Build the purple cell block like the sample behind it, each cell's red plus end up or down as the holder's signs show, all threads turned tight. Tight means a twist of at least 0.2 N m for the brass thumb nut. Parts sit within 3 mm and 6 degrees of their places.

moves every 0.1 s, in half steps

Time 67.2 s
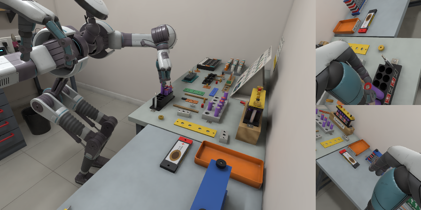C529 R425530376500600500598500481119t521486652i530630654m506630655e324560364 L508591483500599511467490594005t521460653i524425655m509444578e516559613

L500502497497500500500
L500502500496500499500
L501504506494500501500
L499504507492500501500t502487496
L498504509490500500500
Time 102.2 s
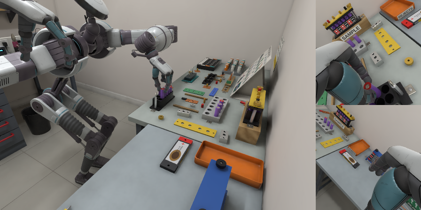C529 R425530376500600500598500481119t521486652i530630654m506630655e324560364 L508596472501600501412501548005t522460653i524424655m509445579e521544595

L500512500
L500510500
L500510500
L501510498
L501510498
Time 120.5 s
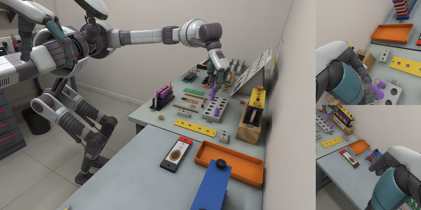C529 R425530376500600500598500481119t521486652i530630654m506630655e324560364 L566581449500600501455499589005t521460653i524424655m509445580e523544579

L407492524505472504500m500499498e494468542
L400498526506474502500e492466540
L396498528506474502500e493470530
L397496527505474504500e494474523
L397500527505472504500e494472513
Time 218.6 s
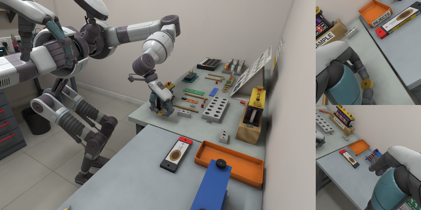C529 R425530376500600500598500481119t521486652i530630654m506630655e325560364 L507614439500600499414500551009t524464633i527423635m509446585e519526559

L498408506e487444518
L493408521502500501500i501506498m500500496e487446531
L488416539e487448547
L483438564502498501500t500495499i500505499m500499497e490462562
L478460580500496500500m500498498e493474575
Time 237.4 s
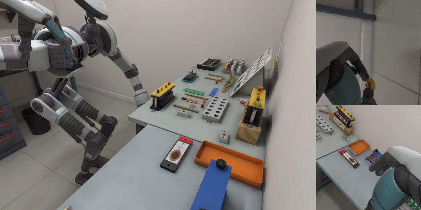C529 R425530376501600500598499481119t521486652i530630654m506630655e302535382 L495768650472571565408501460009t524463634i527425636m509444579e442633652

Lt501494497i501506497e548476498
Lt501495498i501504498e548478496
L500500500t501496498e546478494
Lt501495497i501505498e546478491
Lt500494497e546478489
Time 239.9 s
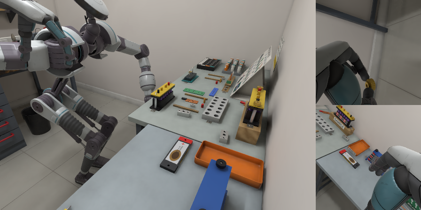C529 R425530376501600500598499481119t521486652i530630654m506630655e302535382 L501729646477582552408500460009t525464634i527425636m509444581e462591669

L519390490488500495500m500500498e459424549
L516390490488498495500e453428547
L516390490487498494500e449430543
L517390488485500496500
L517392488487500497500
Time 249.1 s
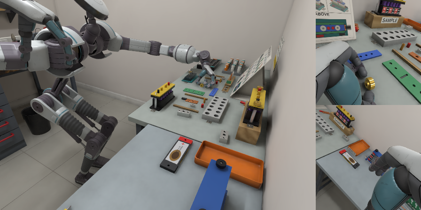C529 R425530376501600500598499481119t521486652i530630654m506630655e302535381 L578621541452575455431500572021t524470633i525413635m509446593e493579647

L496492499525496474500
L496494499529496472500
L497494497530494470500
L497494497532494467500
L494496498537494465500e500456510
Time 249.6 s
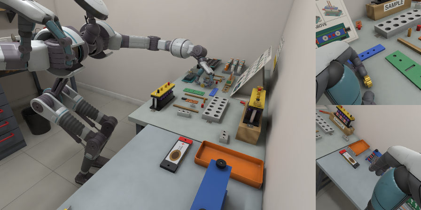C529 R425530376501600500598499481119t521486652i530630654m506630655e302535381 L578620542477594476428500569021t524470633i525413635m509446593e491570652

L494496498539494465500
L495496496539494465500
L495498496539494465500
L495500496541494464500
L495500496541494466500
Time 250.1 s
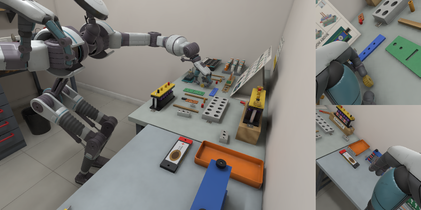C529 R425530376501600500598499481119t521486652i530630654m506630655e302535381 L578620543509599511424500565021t524470633i525413635m509446593e493563651

L495502496540492468500e527490468
L497504495538492469500
L495504496537494471500
L495506496536496475500
L497504497533496478500
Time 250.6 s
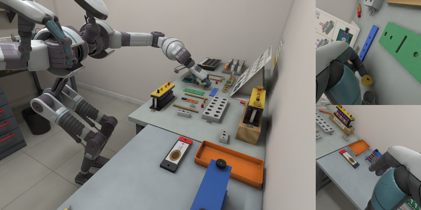C529 R425530376501600500598499481119t521486652i530630654m506630655e302535382 L578620543533584543420501560021t524470633i525413635m509446593e500562643

L497504497528496482500e526498462
L497504497524496484500
L498502499515496489500
hold
hold
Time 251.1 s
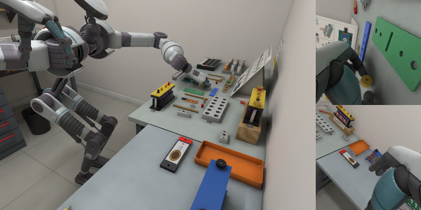C529 R425530376501600500598499481119t521486652i530630654m506630655e302535381 L578619543541571557419501558021t524470633i525413635m509446593e504562637

hold
hold
L503502497
L504502495
L505502494
L504502495t500499500i500501500
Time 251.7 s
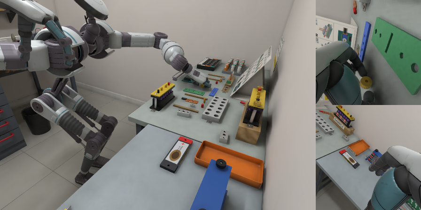C529 R425530376501600500598499481119t521486652i530630654m506630655e302535382 L579620542541571557418500558021t524470633i525413635m509446593e504562636

L503502497t500495500i500505500
Lt500492500i501508500
Lt500489500i501510500
Li500505500
Lt500506500i500499500
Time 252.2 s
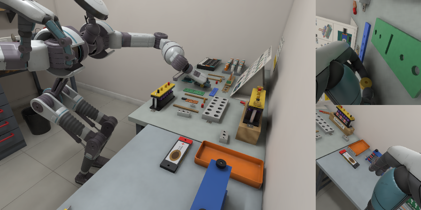C529 R425530376501600500598499481119t521486652i530630654m506630655e302535382 L579620542541571557418500558009t524462634i526421636m509446593e505563635

Lt501504498i501503498m500500499
Lt501499498i501506497m500501496
Lt501493497i501508497
L500496500m500500496
L500494500t500493498i501507498m500500496
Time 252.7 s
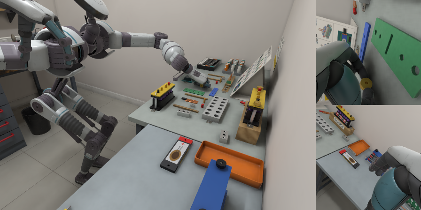C529 R425530376501600500598499481119t521486652i530630654m506630655e302535382 L579620542541571557419500558009t524464632i527423634m509446589e505563635

L500492500i501508498m500500496
L500492500499500502500m500500496
L500492500492502506500t501493498m500500496
L502494501484502513500m500500496
L502496504476504519500
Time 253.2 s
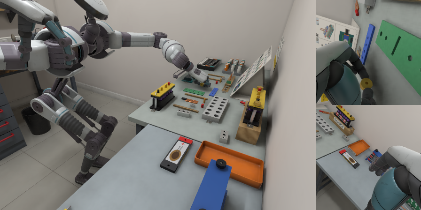C529 R425530376501600500598499481119t521486652i530630654m506630655e302535382 L579618542538576553419500559009t524464633i526424635m509446582e503562638

L502496504472504521500m500499497e478492533
L500496503468504523500
L502494501465504526500
L502496504463504529500
L503498503459506531500
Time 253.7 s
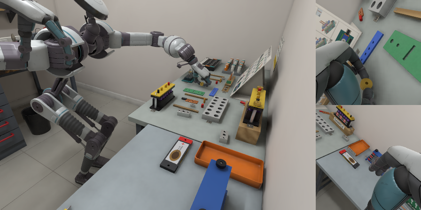C529 R425530376501600500598499481119t521486652i530630654m506630655e302535382 L579618541520594527421499562009t524464633i526424635m509445579e497561646

L502500504458506532500e474504531
L502500504458506535500
L503500503458506535500
L504504501458504535500
L503506503458504535500
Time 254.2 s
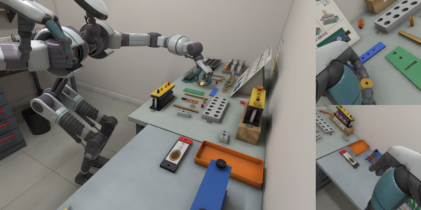C529 R425530376501600500598499481119t521486652i530630654m506630655e302535382 L578618540490599489425499566009t524464633i526424635m509445579e492565652

L503506503461504535500
L503508503463506532500
L502508501464506530500e499536492
L502508501469504528500e500534490
L502506501473502527500e503534487
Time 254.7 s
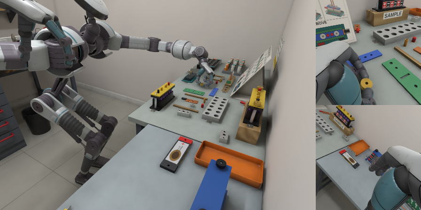C529 R425530376501600500598499481119t521486652i530630654m506630655e302535382 L577619539462583460428500569009t524464633i526424635m509445579e492574650

L500508500478504523500
L500506500482504519500
L500504500488502511500
hold
hold
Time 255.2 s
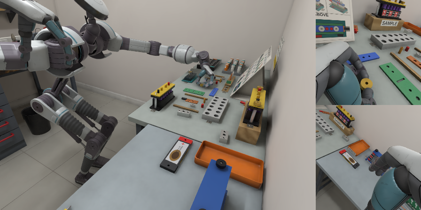C529 R425530376501600500598499481119t521486652i530630654m506630655e302535382 L577620539450571450429500571009t524464633i526424635m509445579e492580648

hold
L500488500
L498472499
L493444496e501472508
L482424490e498464514
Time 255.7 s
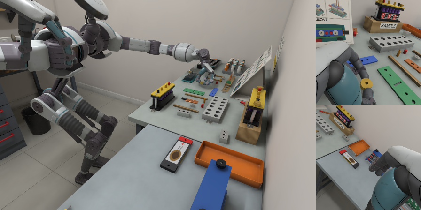C529 R425530376501600500598499481119t521486652i530630654m506630655e302535382 L576614538450571450429500571009t524464633i526424635m509445579e492577648

L458422478502498501500e488464524
L433436465502494501500e479470532
L416454457502494501500e473472535
L409472453500494503500
L406478451499494502500
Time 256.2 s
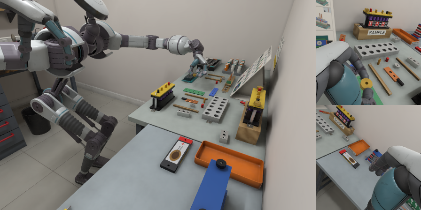C529 R425530376501600500598499481119t521486652i530630654m506630655e302535382 L558598529452571449426499567009t524464633i526424635m509445579e487569656

L406480451499494502500
L407480449500494503500
L413482451500494503500e490478512
L426486454
L439492457500498500500
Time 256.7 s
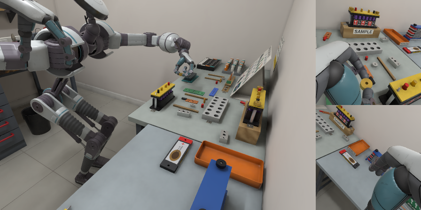C529 R425530376501600500598499481119t521486652i530630654m506630655e302535381 L535593516454571446423498563009t524464633i526424635m509445579e483565661

L448498457
L454500459
L464502465
L476500475
L487500487
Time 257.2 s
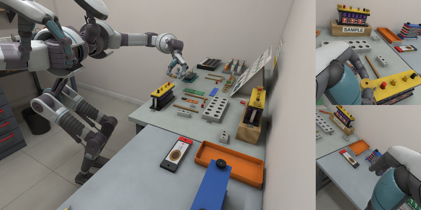C529 R425530376501600500598499481119t521486652i530630654m506630655e302535382 L524593506454571446422498563009t524464633i526424635m509445579e486565658

hold
hold
hold
L500500497
L497500495
L496502492
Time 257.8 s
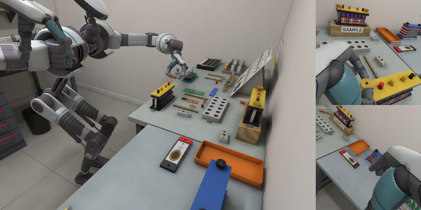C529 R425530376501600500598499481119t521486652i530630654m506630655e302535382 L523593505454571446422497563009t524464633i526424635m509445579e486565658

L496502492
L495502491e505492497
L494502492
L494500492
L495500491
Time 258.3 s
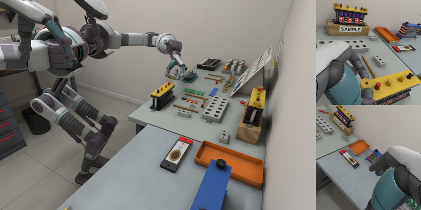C529 R425530376501600500598499481119t521486652i530630654m506630655e302535381 L521594502454571446422497563009t524464633i526424635m509445579e488564657

L495500491
L495502491i502508496m500499499
L496502492
L495504493500500503500
L497506495
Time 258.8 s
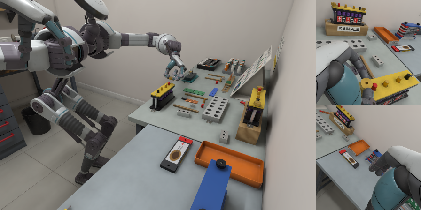C529 R425530376501600500598499481119t521486652i530630654m506630655e302535381 L520594500453570446422497563010t524464633i527424635m509444578e489565655

L500508497
L500510500
L500510500
L500508500
L500508500
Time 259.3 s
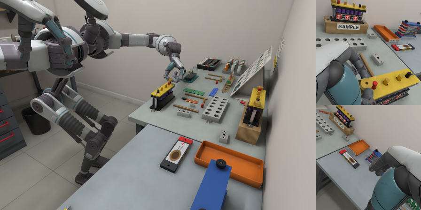C529 R425530376501600500598499481119t521486652i530630654m506630655e302535382 L520597500453570446422496563010t524464633i527424635m509444578e489566655

L500508500
L500508500
L500506500
hold
hold
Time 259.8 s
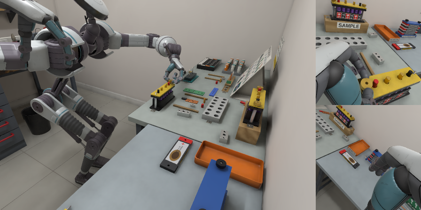C529 R425530376501600500598499481119t521486652i530630654m506630655e302535382 L520598500453570446422496563010t524464633i527424635m509444578e489567655

hold
Lt500497499i500504498
Lt500500499i500501500
Lt500501500i500499500
Lt500501500
Lt500501500i500500499
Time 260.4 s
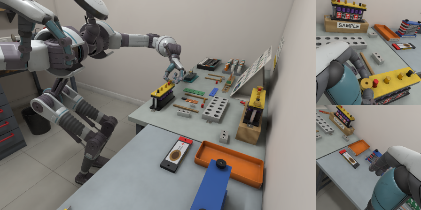C529 R425530376501600500598499481119t521486652i530630654m506630655e302535382 L520598500453570446422496563012t524465633i527422635m509444578e489566655

Lt500502500i500499500
Lt500505500i500496500
hold
Lt500501500m500500501
Lt500498500i499498500m500501507
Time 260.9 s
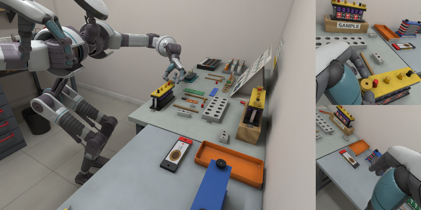C529 R425530376501600500598499481119t521486652i530630654m506630655e302535382 L520598500453570446422496563018t524469633i527418635m509444579e489566655

L500500500504498495500
L500500500513496490500m500500507
L497498500520496485500m500500507
L496496499527494480500m500500507
L497496497532492477500
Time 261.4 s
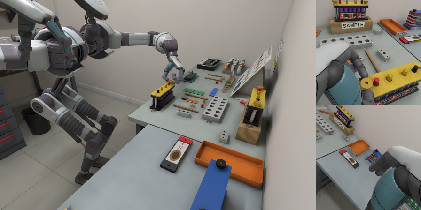C529 R425530376501600500598499481119t521486652i530630654m506630655e302535381 L520599500465583457419496559016t524468633i526417635m509445591e492562653

L497496497533492476500e535456461
L498496499535492474500
L498496499537492474500
L498494499537492474500m500500501
L497496497533492476500
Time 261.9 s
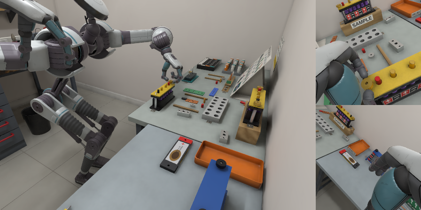C529 R425530376501600500598499481119t521486652i530630654m506630655e302535381 L521598501488598484414498551016t524468633i526417635m509445593e501552641

L497498497529494477500
L497498497525496482500e530464452
L498498499519496490500
L500498500509498495500
hold
